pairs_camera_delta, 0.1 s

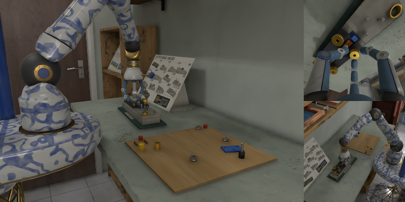R -83 -9 1125, 0 97 23, -79 14 -60, 33, tips 0 -25 147, 21 13 147, -22 12 146. Base. Camera 351, -1 -97 -24

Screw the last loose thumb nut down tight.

position x=+1 y=+0 z=+0 rotation rx=-0.3 ry=-25.2 rz=-6.2 grip=-9 thumb thumb_x=+0 thumb_y=+5 thumb_z=+0 index index_x=-4 index_y=-3 index_z=+0 middle middle_x=+4 middle_y=-2 middle_z=+0
